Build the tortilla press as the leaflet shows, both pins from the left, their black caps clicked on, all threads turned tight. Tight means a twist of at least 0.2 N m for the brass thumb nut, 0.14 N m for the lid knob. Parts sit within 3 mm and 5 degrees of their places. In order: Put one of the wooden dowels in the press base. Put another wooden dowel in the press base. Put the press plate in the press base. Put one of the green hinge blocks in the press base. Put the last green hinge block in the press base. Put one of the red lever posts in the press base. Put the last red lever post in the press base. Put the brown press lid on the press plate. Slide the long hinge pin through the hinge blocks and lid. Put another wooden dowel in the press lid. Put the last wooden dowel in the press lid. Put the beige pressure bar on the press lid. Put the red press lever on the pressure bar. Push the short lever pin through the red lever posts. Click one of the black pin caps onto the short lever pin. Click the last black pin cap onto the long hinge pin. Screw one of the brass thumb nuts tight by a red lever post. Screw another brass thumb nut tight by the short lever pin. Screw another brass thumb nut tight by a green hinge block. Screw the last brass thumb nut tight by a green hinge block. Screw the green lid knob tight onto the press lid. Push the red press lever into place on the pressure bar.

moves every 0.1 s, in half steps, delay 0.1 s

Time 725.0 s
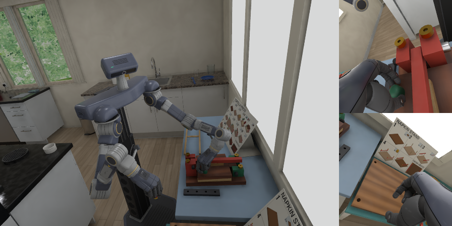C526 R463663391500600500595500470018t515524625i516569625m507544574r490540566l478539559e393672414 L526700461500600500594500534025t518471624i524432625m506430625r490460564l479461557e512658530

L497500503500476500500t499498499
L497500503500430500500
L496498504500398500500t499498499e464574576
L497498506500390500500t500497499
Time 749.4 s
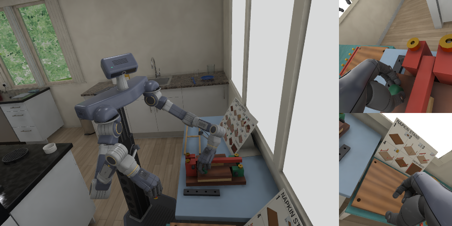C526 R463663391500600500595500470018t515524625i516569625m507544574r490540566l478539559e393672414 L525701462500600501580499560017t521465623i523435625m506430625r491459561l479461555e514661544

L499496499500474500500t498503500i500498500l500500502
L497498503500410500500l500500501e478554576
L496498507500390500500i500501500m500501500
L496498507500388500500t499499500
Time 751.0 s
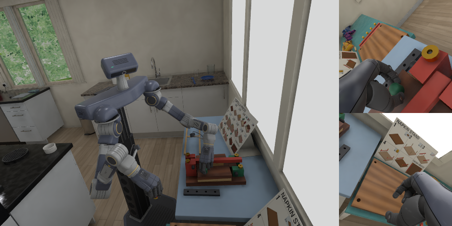C526 R463663391500600500595500470018t515524625i516569625m507544574r490540566l478539559e394672414 L525701462501600501548499588019t519465624i523433625m506429625r490459563l479461556e509668553

L501498499499614501500t498501500i500497500m499500500r500500501l500500501
L500496497499590501500t497503500i500494501m500498500r500500502
L497494497499544501500i500496501
L497496500i500501500
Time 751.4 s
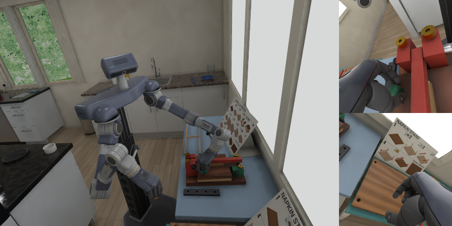C526 R463663391500600500595500470018t515524625i516569625m507544574r490540566l478539559e393672414 L526700461500600500594500535025t520468624i523430625m506428625r490459564l479460557e516653534

Lm500502500
Lt497498500i500502500m500504500
L497498500500476500500e503508523
L497500500501432499500t497497499
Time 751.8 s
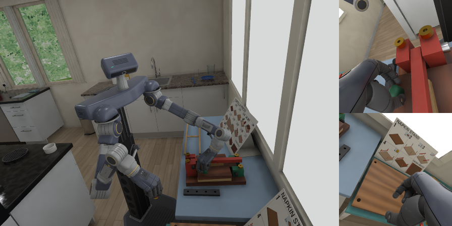C526 R463663391500600500595500470018t515524625i516569625m507544574r490540566l478539559e393672414 L526700461500600500593500537023t518470624i523432625m506430625r490459564l479460557e516653534

L497500503500400500500t497496499
L496498504497390500500t498495499
L496496504500388500500t499495499
L497498503500388500500t500496499m499502499
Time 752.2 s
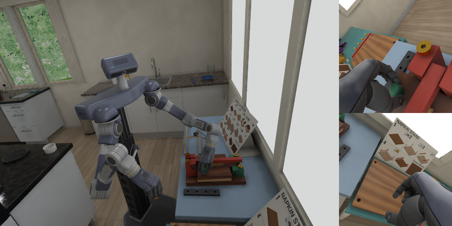C526 R463663391500600500595500470018t515524625i516569625m507544574r490540566l478539559e393672414 L525700462500600500545500589023t515468624i523432625m506429626r490459564l479460557e512665550

L496498502500388500500t501496499m499504499
L499498501500388500500
L500498503500388500500t501498500i500503500m501504499r500500502l500501502
L499500501500388500500t501494499i500505499m501505499r499500500l500500501e469522465
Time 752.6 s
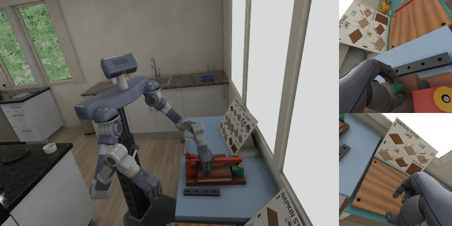C526 R463663391500600500595500470018t515524625i516569625m507544574r490540566l478539559e393672414 L525700461499600501464499593022t515467624i524431626m505429626r490459564l479460557e500676557

L500500503499412499500t501491497i499508498m501507497r500500497l500500498
L499498504500458497500m500506498r500500497
L503498506501514499500t503491497i498506498r500500497
L504500507503568500500r500500497l501499498
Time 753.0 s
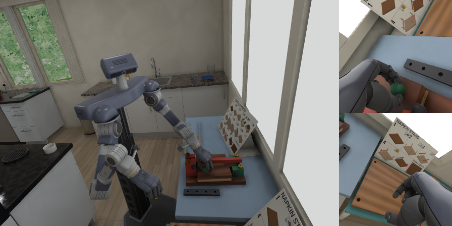C526 R463663391500600500595500470018t515524625i516569625m507544574r490540566l478539559e393672414 L524700461500600500425500566021t513467624i524433625m507429625r490459562l479460556e495679551

L503500506500600500500t504490497i499505499l501499498e535476539
L502498504500612500500t501491498r500500497l501499498
L502498504500614500500t497492498r500499497l500500498
L502498504499614501500
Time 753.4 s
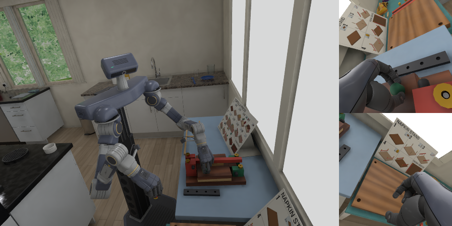C526 R463663391500600500595500470018t515524625i516569625m507544574r490540566l478539559e394672414 L525700461500600501487499599019t520465623i524433625m506430625r490459559l479459553e502675557

L503498503499614501500t493494498l500499498
L507498501497614500500i500502499m500506498r499499498
L508498500496614502500t496498499i500499500m500503499r500500499l500500499
L508496497496612502500t499502501m500499501r500500501l500501501
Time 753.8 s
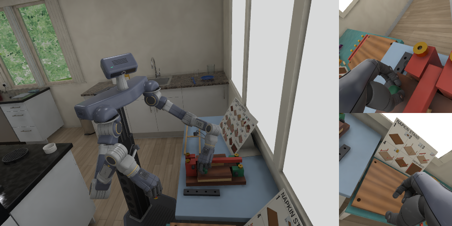C526 R463663391500600500595500470018t515524625i516569625m507544574r490540566l478539559e394672414 L525701462500600502573499568013t521462623i523437624m506431625r490458556l479459551e515660545

Lt499504501i500497501m500497501
L503494497497474500500t498505501i500496501m500496500r500500501
L500496500499412499500i500498500m500498499e482550580
L497496506497392500500i500499500m500502500
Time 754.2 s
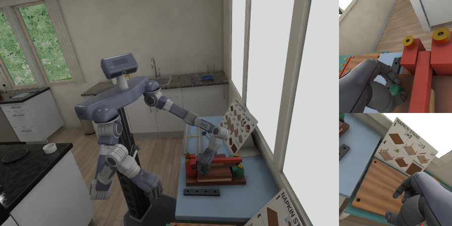C526 R463663391500600500595500470018t515524625i516569625m507544574r490540566l478539559e394672414 L526701461501600501577499564022t522467624i523433625m506428625r490459558l478460552e516657541

L497496506499388501500m500503500
L497496503499388501500m500503500
L497498500500390500500m500504499
L500498500500392500500m500505499
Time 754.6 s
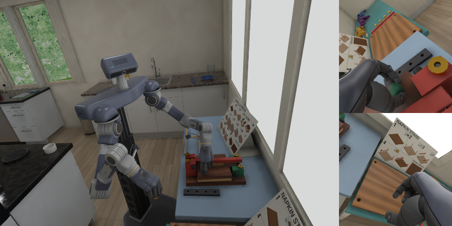C526 R463663391500600500595500470018t515524625i516569625m507544574r490540566l478539559e393672414 L524700461500600500495500600022t520467624i524432625m506428626r490459558l478460552e505673558

L502500504500392500500t495499501i500499500m500502499r500501508l501501507
L499500504500390500500m500501500
L502498504500408497500t496498500e485510461
L500498503500452497500t499499499i499503500m500503499
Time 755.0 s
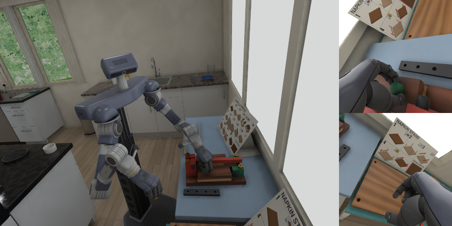C526 R463663391500600500595500470018t515524625i516569625m507544574r490540566l478539559e393672414 L524700461499600500432500574023t516467625i524430625m506428626r490460565l479461558e497678554

L502500504501506499500t502495498i499506499m500506498r500500498l500500499
L503500506501562501500t502494498r500500497l500500497
L502500507501600501500t502493498
L500498506500612500500t500492498i499506499r500500497l501500497
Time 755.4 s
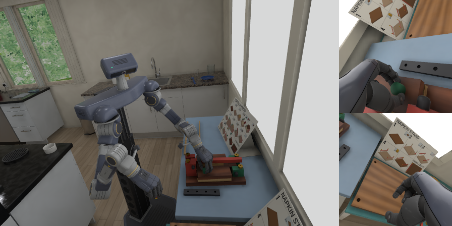C526 R463663391500600500595500470018t515524625i516569625m507544574r490540566l478539559e394672414 L525700462500600501456499590021t519467624i524431626m506431625r490460563l479461557e500676557

L500498503497614500500t499492497i499507498m500504499r500500497
L499498501497614500500i499508498l501499498
L501498501499614501500t497492498i499506499r500500497l500500498
L504496501499614501500t495493498i500504499l500500498
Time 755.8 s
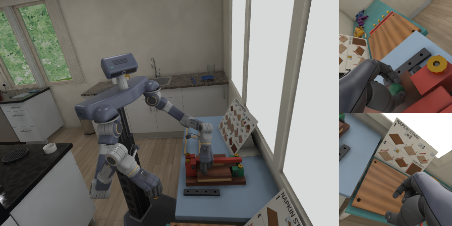C526 R463663391500600500595500470018t515524625i516569625m507544574r490540566l478539559e393672414 L525701462500600501527499596018t522465623i523434625m506430625r491460560l479460554e508669557

L506496500497614500500t497497499i500501500m500503499r500500499l500500499
L504496498497612500500t500502500i500498500m500501500r500500501l500500501
L503494497496572502500t499504501i500496501m500498500
L500494497496490502500t498505501i500497500e503498508
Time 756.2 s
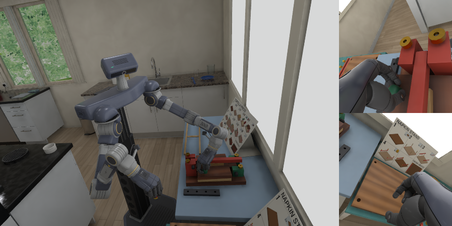C526 R463663391500600500595500470018t515524625i516569625m507544574r490540566l478539559e393672414 L525701462501600501588499548016t524463623i523435624m506431625r491460559l479460554e517656541

L499496501499428499500i500499500r500500501
L497498506500404500500m500501500
L497498503499400501500m500503500
L499498501499400501500t500499500e463548559
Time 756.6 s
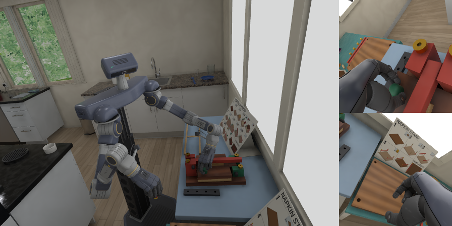C526 R463663391500600500595500470018t515524625i516569625m507544574r490540566l478539559e393672414 L525701462500600501553499585022t521467623i523433625m506429625r491460560l479460554e514661550

L499498501500402500500i500501500
L499498501500402500500m500504499
L500498503500400500500t494500501i500498501m500501500r499500506l500501505
L499500504500400500500
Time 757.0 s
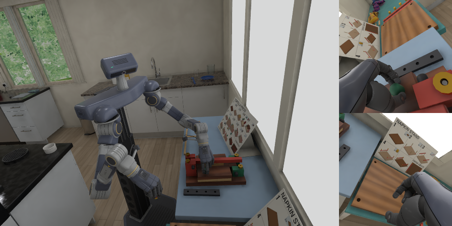C526 R463663391500600500595500470018t515524625i516569625m507544574r490540566l478539559e393672414 L525700461500600500473499596022t520467624i523432625m506429626r491460562l479461555e504673559

L499500504499418499500t495501500l500500504
L502498504499456499500t498499499i500503499m500504499r500500501
L502498504501506499500t500494498i500506499m500506498r500500497l500499498
L502500504503558500500t500494498l501500497
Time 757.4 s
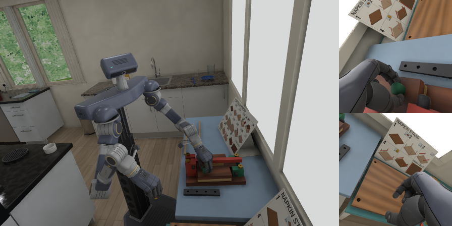C526 R463663391500600500595500470018t515524625i516569625m507544574r490540566l478539559e394672414 L525700461500600500444500583022t515467624i524430626m506430626r490460565l478461559e500676556

L502500504500588500500t500494498m500505498r500500497l501499497
L499500504500600500500t499493498i499506499r500500497l501499498
L499500504500602500500i499507498m500505498r500500497l501499498
L499498501499602501500t497492498m500505499r500500497l500500498
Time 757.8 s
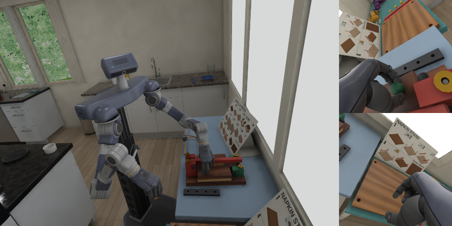C526 R463663391500600500595500470018t515524625i516569625m507544574r490540566l478539559e394672414 L525700462501600501500499600021t517467623i524431626m506431625r490460562l479460556e506671559

L499498501499602501500r500500497l500500498
L501498501497600500500i499504499l500500498
L503498500499600501500t497496499i500501500m500503499r500500499l500500499
L503498497499602501500t499501500i500498501m500501500r500500501l500500501e529430406
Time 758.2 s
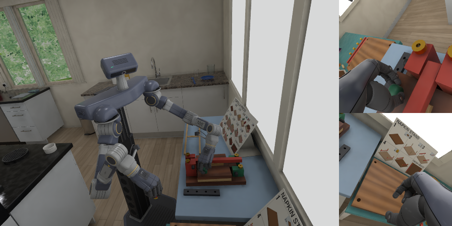C526 R463663391500600500595500470018t515524625i516569625m507544574r490540566l478539559e393672414 L525701462500600501575499567017t519465623i523436624m506430625r490460559l479460553e516658545

L501496496499582501500t498504501i501496501m500499500
L501494496497542500500t498503500
Li500499500
Lm500501500
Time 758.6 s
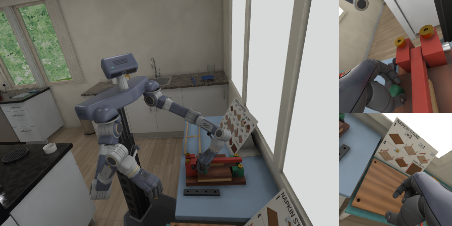C526 R463663391500600500595500470018t515524625i516569625m507544574r490540566l478539559e394672414 L526700461500600500594500535024t519470624i524432625m506430625r490460560l478460554e518650535

Lm500503500
L497498503500480500500
L497498503500436500500
L499498504500402500500t499497499m500500499e484556592
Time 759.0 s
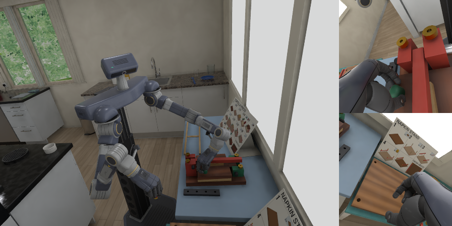C526 R463663391500600500595500470018t515524625i516569625m507544574r490540566l478539559e393672414 L526700461501600500589499546024t518471624i524433625m506432626r490460560l478460554e518651537

L497498506500390500500
L496498504500390500500m500501499
L497498503500392500500
L497498503499392501500t501500500m500504499
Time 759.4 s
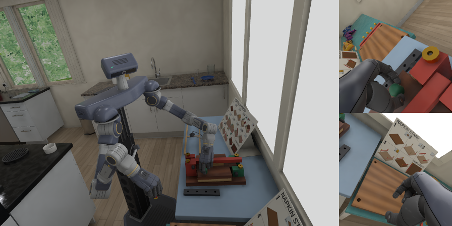C526 R463663391500600500595500470018t515524625i516569625m507544574r490540566l478539559e393672414 L525700462501600501528499596023t517468623i524432625m506429625r490460560l478460554e513664555

L497500503499394501500
L500500503500392500500t498500501m501501500r500500506l501501505
L500500503501390499500i500499500
L500498503501402499500e481516457
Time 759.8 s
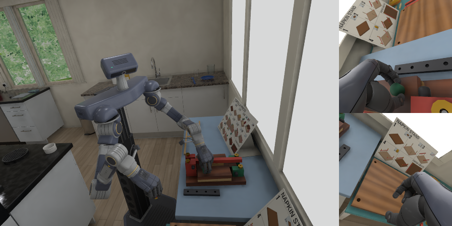C526 R463663391500600500595500470018t515524625i516569625m507544574r490540566l478539559e393672414 L525700461499600500451500587024t517469624i524431625m506429626r490460563l479461557e503674559

L499498504501444499500t499497501
L500500506501494499500t499497500m500501500
L500502506500552500500t500498500
L500502506500594500500t500497498i499503499m500503499
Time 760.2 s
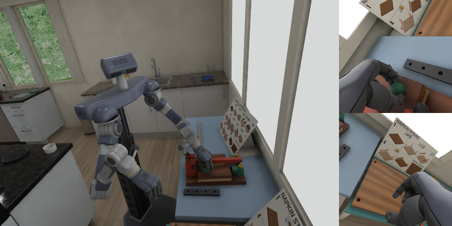C526 R463663391500600500595500470018t515524625i516569625m507544574r490540566l478539559e394672414 L524700461500600500429500571023t515467625i524430626m507428626r490460566l479461559e500676553

L503500506500608500500t500493497i499506499m499506498r500500498l500500498
L500498503500608500500t500490497i499508499m499507498r500500497
L499498501500608500500m500506498l501500497
L499498501499610501500r500500497
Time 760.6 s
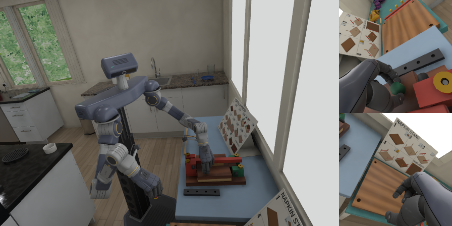C526 R463663391500600500595500470018t515524625i516569625m507544574r490540566l478539559e393672414 L525700462501600501510499600020t517466624i524431626m505430625r490460564l479461557e510667559

L499498501499610501500r500500497l501499498
L501498501499612501500t497494498i500503499m500504499r500500498l500500498
L501498499499612501500t498498500i500499500m500502500r500500501l500500501
L503496497499598501500t498502500i500495501m500499500e522434405
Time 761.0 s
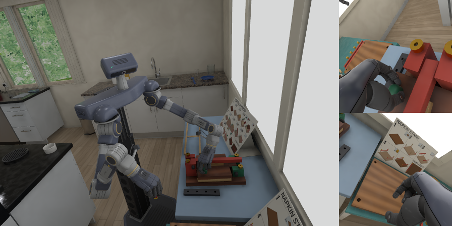C526 R463663391500600500595500470018t515524625i516569625m507544574r490540566l478539559e393672414 L525700462500600501573499568016t520464623i523436625m506430625r490460561l479460555e516659549

L501496496497520500500t497505501i500494501m500497500
L499498499500436500500t497504500i500497500
L497498506500396500500m500499500e478556592
L496498507500390500500m500502500
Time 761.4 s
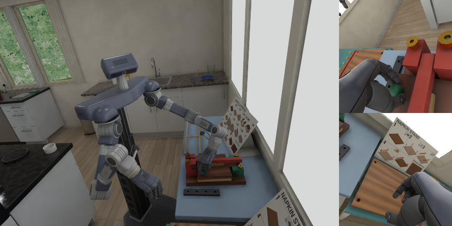C526 R463663391500600500595500470018t515524625i516569625m507544574r490540566l478539559e394672414 L526700461500600501570499571025t519469624i523430626m506428625r490460563l479461557e518656545

L496498504500394500500t499504500m500504500r500500501
L496498502500396500500m500505500l500500501
L497498500497398500500m500506499
L499498501499398499500t497501500i500501500m500504499r500500503l500500503
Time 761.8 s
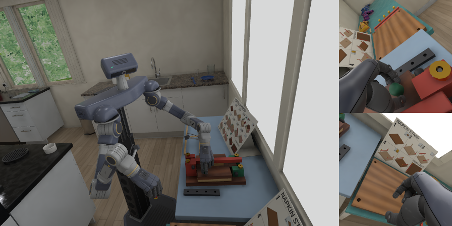C526 R463663391500600500595500470018t515524625i516569625m507544574r490540566l478539559e393672414 L525700462500600501498499600028t518472624i523430625m506428626r490460564l479461557e510666560

L499500504500396500500t497497500i500505500m500501499
L499500504500392500500i500501500e473524455
L500500503500416500500t499496500i500500499
L500500503501460499500t500497500i500500499
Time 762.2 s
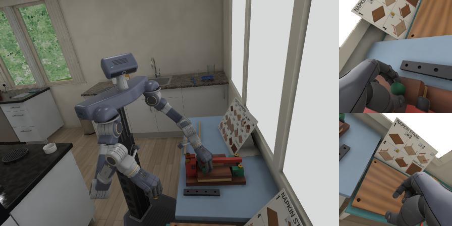C526 R463663391500600500595500470018t515524625i516569625m507544574r490540566l478539559e393672414 L524700461500600499426500567026t515470624i524430626m506428625r490460566l479461560e502675554

L500500506503520500500t500497500
L500500506503574500500t500497500i500499500
L500500506500600500500t500499500e532470544
L502498504499606501500t500498499i499502500m500502499r500499499l500500499
